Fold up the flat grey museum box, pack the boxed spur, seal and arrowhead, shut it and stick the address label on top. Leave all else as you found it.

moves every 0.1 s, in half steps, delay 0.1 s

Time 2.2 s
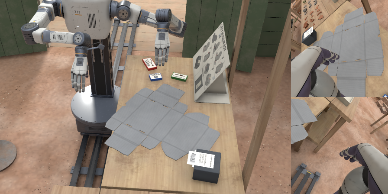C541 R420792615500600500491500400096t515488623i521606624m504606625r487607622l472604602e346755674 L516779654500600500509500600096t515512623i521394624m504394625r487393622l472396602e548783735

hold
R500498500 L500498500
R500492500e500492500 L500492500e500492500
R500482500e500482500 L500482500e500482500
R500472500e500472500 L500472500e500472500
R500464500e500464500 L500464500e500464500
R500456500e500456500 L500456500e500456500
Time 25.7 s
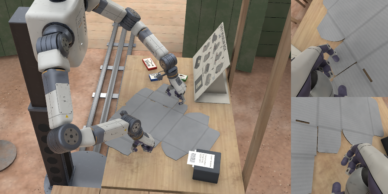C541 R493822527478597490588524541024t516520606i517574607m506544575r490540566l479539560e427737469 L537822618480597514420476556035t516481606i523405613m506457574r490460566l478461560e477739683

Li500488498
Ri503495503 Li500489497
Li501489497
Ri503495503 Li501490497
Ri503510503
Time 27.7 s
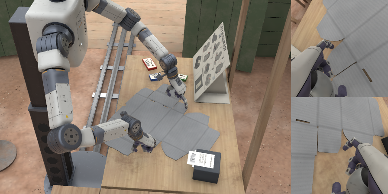C541 R493823527478597490588524541047t516520607i525620609m506544575r490540566l479539560e427738470 L537823618480597514420476556053t516480606i526368605m506457574r490460566l478461560e477739683

R501506502i500505499 L500508500i500497498
R500508500i500504499 L500508500i500497498
R500508500i500504499 L500508500
R500508500i501504498 L500506500i500498499
R500508500i501504498 L500506500i501498499
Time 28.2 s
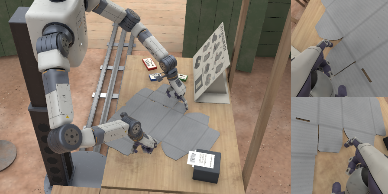C541 R493825527478597490588524541051t516519607i525627607m506544575r490540566l479539560e427739470 L536825618480597514420476556055t516480606i526364602m506457574r490460566l478461560e476740682

R500510500i500504498 L500508500i501498499
R500510500i500503499 L500512500i501497498
R500512500i500503499 L500514500i500497498
R500514500i500503499 L500514500i500497498
R500514500i500504498 L500512500i500497497
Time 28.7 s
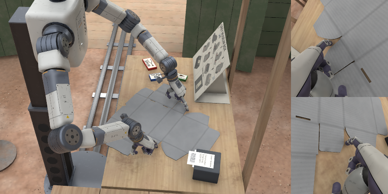C541 R493827527478597490588524541054t516520607i526634604m506544575r490540566l479539560e427740471 L537828618480597514420476556058t516480606i527359599m506457574r490460566l478461560e476741681

R500514500i501504497 L500512500
R500498500i501504497 L500498500
R500496500i501504496 Li500499498
Ri501503497
Ri500503498 Li500499500
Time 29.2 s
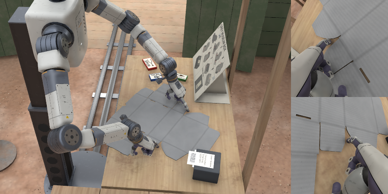C541 R493828527479597490588524541057t516520607i527640599m506544575r490540566l479539560e427740471 L536828618480597514420476556059t516480606i527357596m506457574r490460566l478461560e476741681

Ri500501500 Li500500501
Ri500501500
R498500501i500501499 L500500500
R500506500 L501506502
R500510500 L501510502
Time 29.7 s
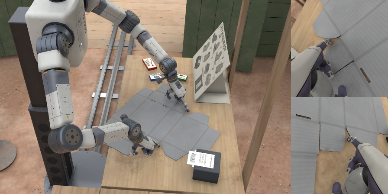C541 R493828527478597490588524541058t516520607i527642598m506544575r490540566l479539560e427740471 L536828618480597514420476556059t516480606i527356597m506457574r490460566l478461560e476741681

R498512501 L500514500
R498510501 L500514500
R500500500 L500500500i500501501
Li501502502
Ri502498503
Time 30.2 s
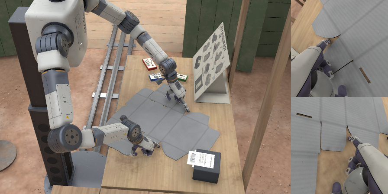C541 R493829527479597490588523541059t516520607i526644596m506544575r490540566l479539560e427741472 L536829618481597513420477556059t516480606i526356596m506457574r490460566l478461560e476741680

Ri502498503 Li501503502
L498500501i501502502
Ri501499501
Ri501503495 Li500502503
R498504501499498503500i500503495 L500504500503498501500i499503504
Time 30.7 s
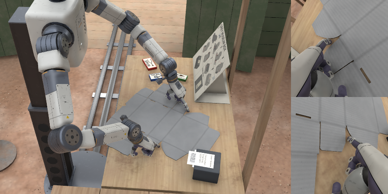C541 R493829527479597490588523541059t516520607i528643597m506544575r490540566l479539560e427741472 L537829618481597513420477556059t516480606i527357597m506457574r490460566l478461560e476741680

R499508503i499503495 L501508502503498503500i498503505
R501514502i498500499 L499516503
R501520502i497497504 L499524503i497502503
R502518504i498497505 L496524500i496502501
R503514507499498503500i500497505 L493522499504500505500i497498497
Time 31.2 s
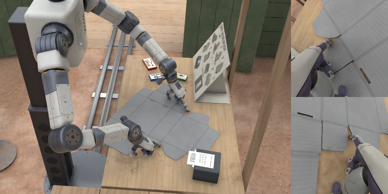C541 R493831528479597490588523542061t516520607i525647591m506544575r490540566l479539560e427742473 L536830618482598513420478555059t516480606i526356596m506457574r490460566l478461560e475742680

R506512508i503497505 L484518508i499496495
R506512508497496508500i506494508 L474516521i503496495
R502510510i508491510 L462512533i507497495
R498508514496496506500i508491511 L450508541i510499497
R494510516494496507500i509492509 L441504545i509504505
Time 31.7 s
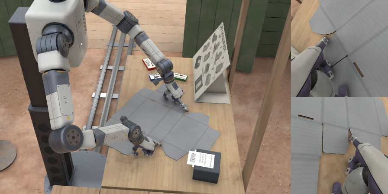C541 R494831529481598491587521544061t516520607i525647593m506544575r490540566l479539560e427742473 L531832622481597513420477555063t516480606i527348585m506457574r490460566l478461560e471743686

R497512517495494509500i508491510 L435504546i506508511
R500510515i507493508 L432502545i501508511
R502512514i506494507 L432504543i494507511
R503512512i504495506 L432506538502502504500i489507510
R507512510i501497503 L434506533503504505500i489508510e470486540
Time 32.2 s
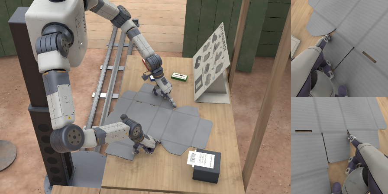C541 R495831532482598491587520545060t516520607i530646593m506544575r490540566l479539560e428744475 L516831631481597513420477555062t516480606i531350588m506457574r490460566l478461560e461741699

R506512508i499500500 L443506524503506505500i489508510e477486531
R507512506i497503496 L451508518i494508510e481490522
R505512502i495504495 L467510511504504505500i500507509
Ri494503495 Li509508510
Ri495501498 L493508503i509509511
